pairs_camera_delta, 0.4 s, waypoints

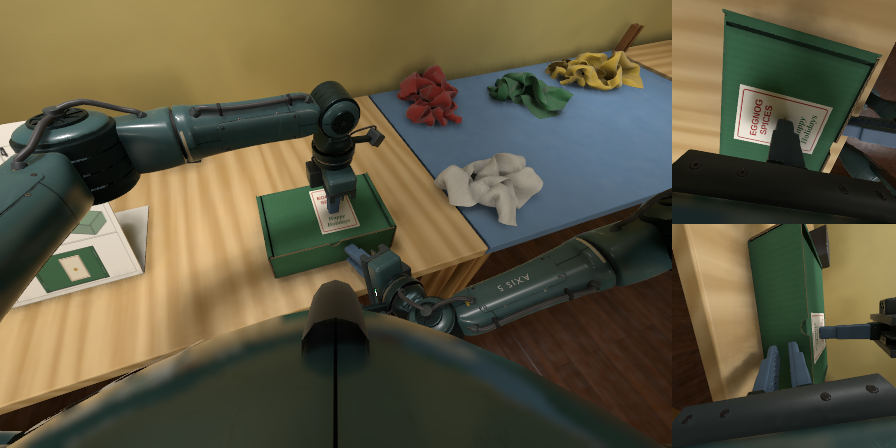R 33 60 560, -48 -37 79, -22 -83 -52, 14. L -6 -36 584, -1 61 79, 31 76 -58, 0. Base. Head 0 52. Camera 526, 0 -62 -79

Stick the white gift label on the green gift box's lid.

R: position x=+0 y=-1 z=+2 rotation rx=-0.1 ry=+0.1 rz=+0.0 grip=-1 | L: position x=+7 y=+22 z=-21 rotation rx=-1.0 ry=+0.2 rz=+0.2 | base forward=+0 left=+0 turn_left=+0.0 | head pan=+0.0 tilt=-0.1
